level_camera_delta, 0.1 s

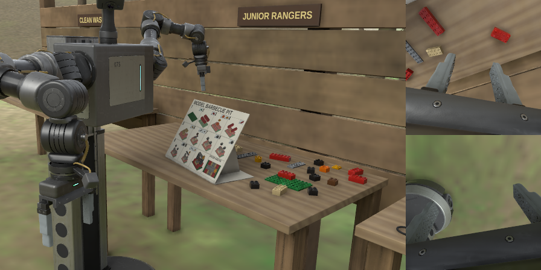R -279 412 810, 0 100 0, -43 0 -90, 110. L 10 251 2121, 12 99 -5, -2 6 100, 52. Base. Camera 541, 1 23 97, 100 -3 0

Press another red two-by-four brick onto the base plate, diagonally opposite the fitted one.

R500500500 L510557523503552499500 B500500500
